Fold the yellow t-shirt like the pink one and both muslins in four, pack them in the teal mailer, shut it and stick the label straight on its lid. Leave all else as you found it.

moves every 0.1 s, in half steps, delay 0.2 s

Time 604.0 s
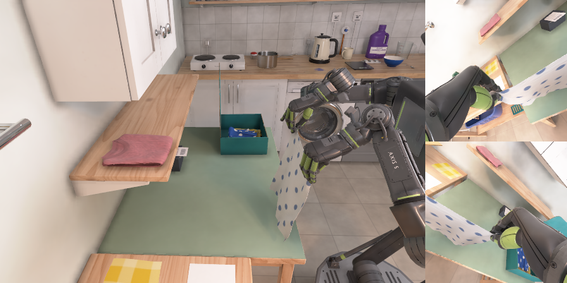C530 R574615475482598501402482504000t515543624i522551626m504548626r488547622l472586610e605610540 L568615411482598500598518496000t514457622i522452625m505454625r487453621l472451609e615617351

hold
hold
hold
L515492500501500502500
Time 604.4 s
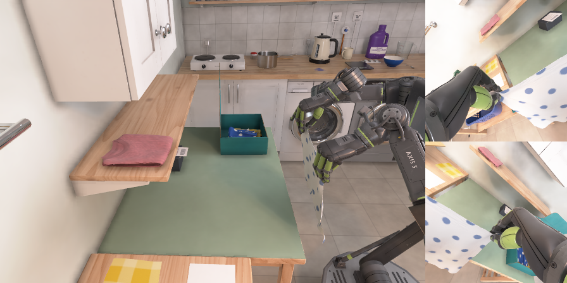C530 R578616474483599501402483504000t515543624i522551626m504548626r488547622l472587610e613610540 L572615411483598500598517496000t514457622i522452625m505454625r487453621l472451609e622617351

hold
hold
hold
hold
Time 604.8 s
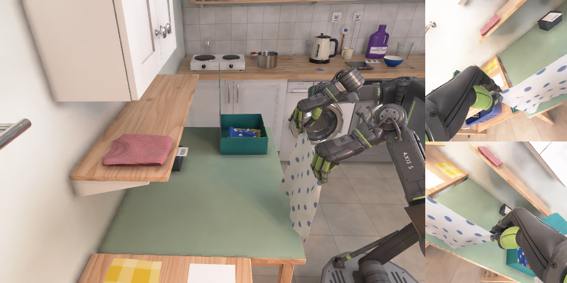C530 R578615474482598501402482504000t515543624i522551626m504548626r488547622l472587610e612610540 L573615411482598500598518496000t514457622i522452625m505454625r487453621l472451609e622617351

hold
R502498501
R511498501 L511498501
R525504500e503490510 L527504499e510492485
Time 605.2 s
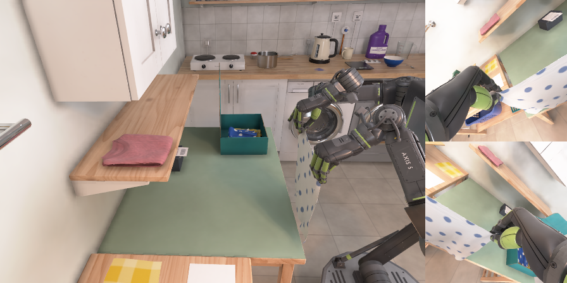C530 R577616474483599501402483504000t515543624i522551626m504548626r488547622l472587610e613610540 L572616411483598500598517496000t514457622i522452625m505454625r487453621l472451609e622617351

R537514500e505482519 L537514500e521486470
R537522500e506484521 L537522500e525486468
R529530500501500502500e508488521 L530528502e524492473
R515538500e510492520 L517536502502500501500e525506479
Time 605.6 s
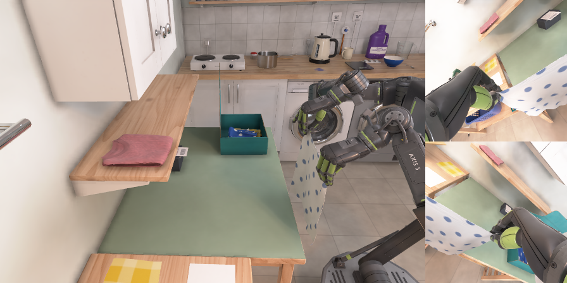C530 R583618474483598501402483504000t515543624i522551626m504548626r488547622l472587610e613608542 L577618411482598500598518496000t514457622i522452625m505454625r487453621l472451609e624616348

R506544500499500502500e510496520 L509542502501500504500e525518485
R504546501499500502500e510496520 L506546500e524522487
R505546503501500504500e509498516 L504546501501500502500
R505544503501500504500e508508512 L504546501501500504500
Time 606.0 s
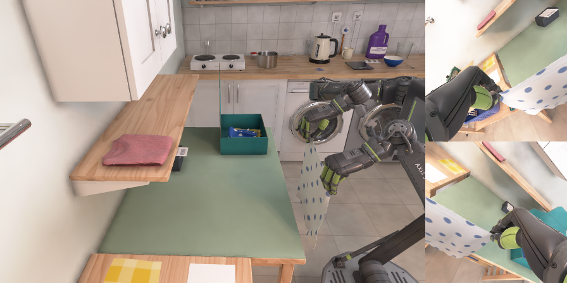C530 R585627474481598501402481504000t515543624i522551626m504548626r488547622l472587610e615606546 L580627411481598501598519496000t514458622i522452625m505454625r487453621l472451609e630617343

R504546501 L507546502
R504546501499500502500 L507546502499500504500
R505546503499500504500 L504544501
R505546503501500504500 L506546500501500504500
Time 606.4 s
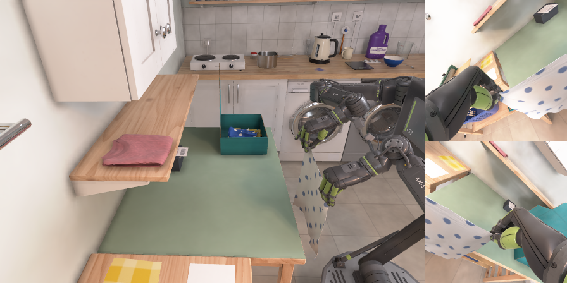C530 R586638474479598501402479504000t515543624i522550626m504548626r488547622l472587610e617608549 L580637411479598501598521496000t514458622i522452625m505454625r487453621l472451609e635621340

R504546501501500504500 L506544500501500504500e526526495
R504546501501500504500 L504546501499500504500
R504546501501500504500e509522502 L502546501499500504500
R502546501500500506500e509520502 L502546501500500506500
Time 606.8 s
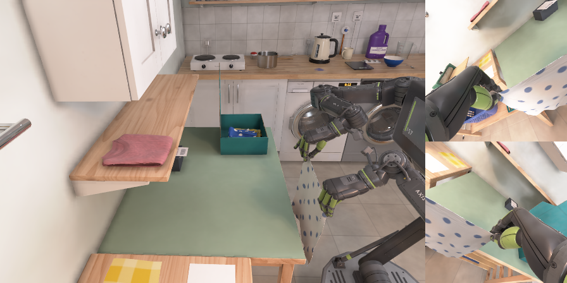C530 R586648474476597501403476504000t515543624i522550626m504548626r488547622l472587610e619615550 L581647411476597501597524496000t514458622i522452625m505454625r487453621l472451609e640626339

R502546501500500506500 L504546501500500506500
R502546501500500506500 L504546501500500506500
R501546502500500506500 L502544501502500506500
R501548504500500506500 L502546501502500506500
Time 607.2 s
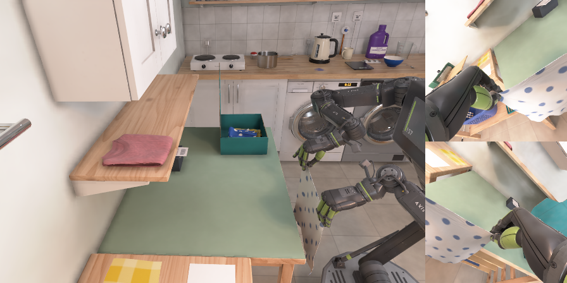C530 R587658474472596501404472504000t515543624i522550626m504547626r488547622l472587610e621620550 L581658411473596501596528496000t514458622i522452625m505454625r487453621l472451609e645630338

R503546503502500506500 L502546501500500506500
R502546501502500508500 L502546501500500508500
R502542501500500506500 L502540501500500506500
R502524501 L502524501
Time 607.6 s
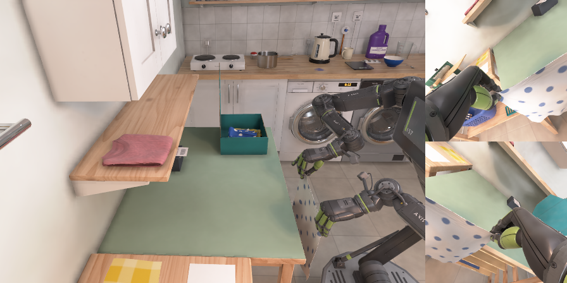C530 R586669474468595501405468503000t515543624i522550626m505547626r488547622l472587610e623626550 L581668411468595501595532496000t514458622i522452625m505454625r487453621l472451609e650634338

L502504501501500502500
hold
hold
hold
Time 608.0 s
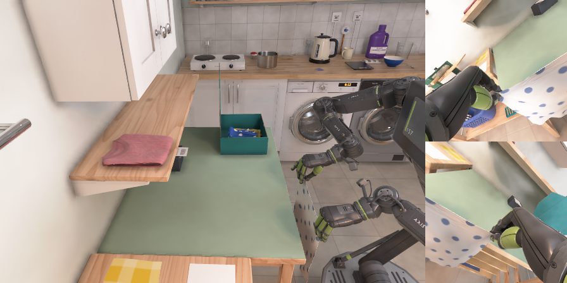C530 R586673474466594501406466504000t515543624i522550626m505547626r488547622l472587610e625630550 L581673411466594501594534496000t514458622i522452625m505454625r487453621l472451609e652637339

hold
hold
R501496502 L500496500
hold
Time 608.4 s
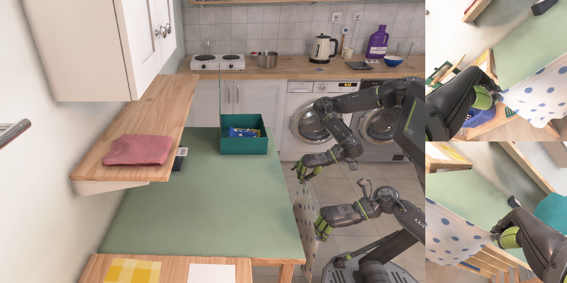C530 R586673474466594501406466504000t515543624i522550626m505547626r488547622l472587610e625630550 L581673411466594501594534496000t514458622i522452625m505454625r487453621l472451609e652637339

hold
hold
hold
hold
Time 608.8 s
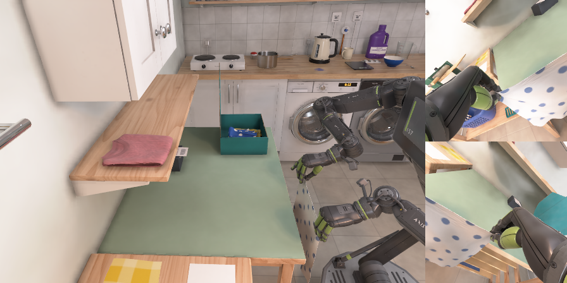C530 R586673474466594501406466504000t515543624i522550626m505547626r488547622l472587610e625629550 L581673411466594501594534496000t514458622i522452625m505454625r487453621l472451609e652637339

R488502503501500502500 L490502501
R476506502 L475506500
R469508502 L469508502
R469508502 L469508502
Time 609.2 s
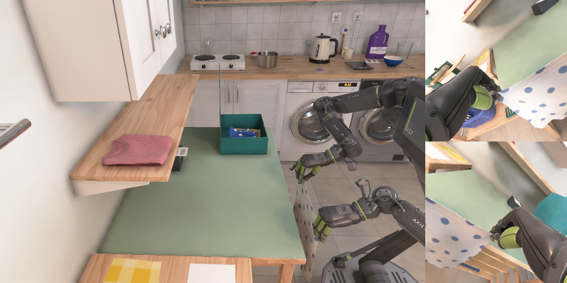C530 R584674474466594501406466504000t515543624i522550626m505547626r488547622l472587610e625629550 L579673411466594501594534496000t514458622i522452625m505454625r487453621l472451609e652637339

R470506504 L469508502e484500509
R470506504 L471506502
R470506504 L471504502
R471504502500502500500 L469504502
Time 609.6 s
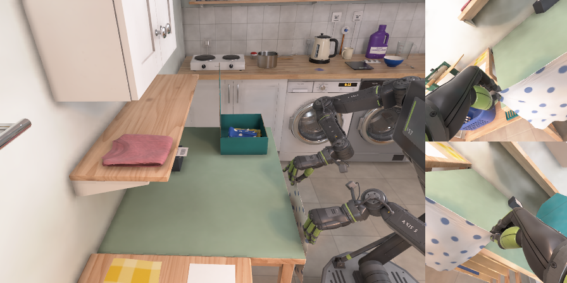C530 R577676475466594501406466504000t515543624i522550626m505547626r488547622l472587610e625629550 L572675411466594501594534497000t514458622i522452625m505454625r487453621l472451609e649638341

R469500502 L469502502
R468496503500500500500 L469498502
R468496505e491486496 L469496500499500498500
R470496504499500498500 L468496503
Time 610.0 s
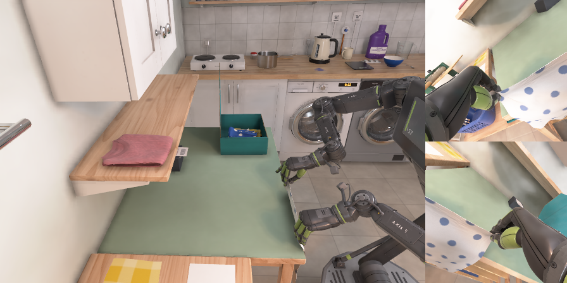C530 R570677475466594502406466504000t515543624i522550626m505547626r488547622l472587610e624629549 L565677411466594501594534496000t514458622i522452625m505454625r487453621l472451609e646639344

R470496504 L468496503
R470496504 L469496500
R470496504500500500500 L469496502500500500500
R469496502 L469496502499500498500
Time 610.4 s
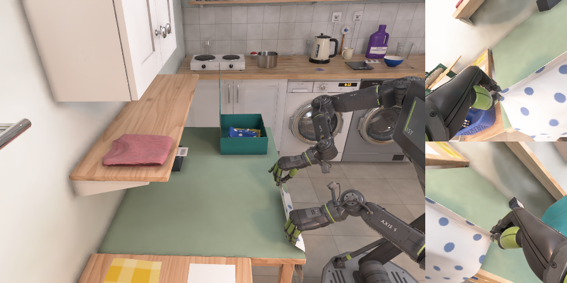C530 R563677475467594502406467504000t515543624i522550626m505547626r488547622l472587610e622626548 L557676412467594501594533496000t514458622i522452625m505454625r487453621l472451609e642639346

R469496502499500498500 L469496500
R468496505 L469496500
R468496505e490488492 L469494502500500500500
R470494504499500498500 L469494502499500498500e475492515
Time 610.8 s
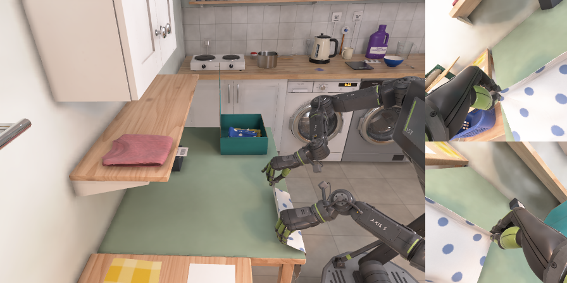C530 R556676475468595502405468504000t515543624i522550626m505547626r488547622l472587610e621626546 L550676412469595501595532496000t514458622i522452625m505454625r487453621l472451609e638639349

R470492504 L469492500e475488513
R470488504499500498500 L469490500499500498500
R470488504 L469490502
R470488504499500498500 L469488502499500498500
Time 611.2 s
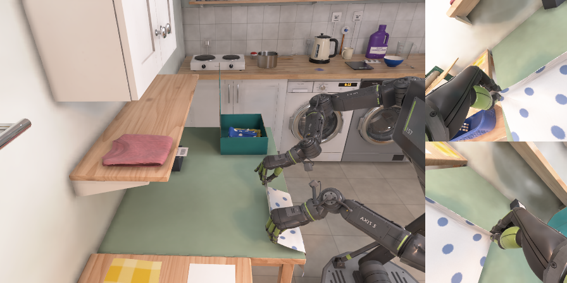C530 R548676475470595502405470504000t515543624i522550626m505547626r488547622l472587610e618623544 L543675412470595501595530496000t514458622i522452625m505454625r487453621l472451609e633637352

R470488504 L469488502499500496500
R470486504499500498500 L469488502
R470488504499500496500 L471488500499500498500
R470488504 L471488500499500498500
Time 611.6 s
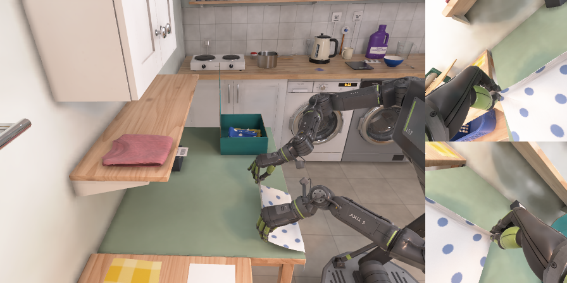C530 R541674476471596501404471504000t515543624i522550626m505547626r488547622l472587610e617621542 L536673413472596501596528496000t514458622i522452625m505454625r487453621l472451609e628636356

R472486503499500498500 L469486500499500498500
R472484503501500498500 L471486502
R472484503 L471482502499500498500
R472484503499500498500e490482484 L471482502
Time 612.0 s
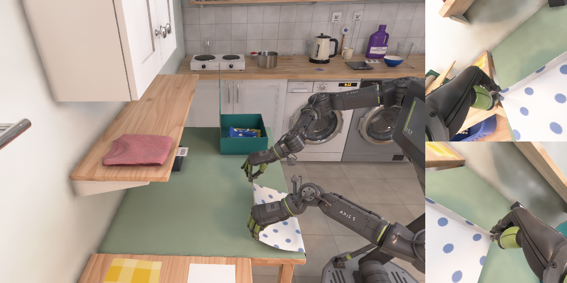C530 R535671476474596501404474504000t515543624i522550626m504547626r488547622l472587610e615619539 L529671413474597501597526496000t514458622i522452625m505454625r487453621l472451609e624634359

R472484505 L473482501
R474482505 L475484500500500500500
R486488504 L485488500
R497494503500500500500
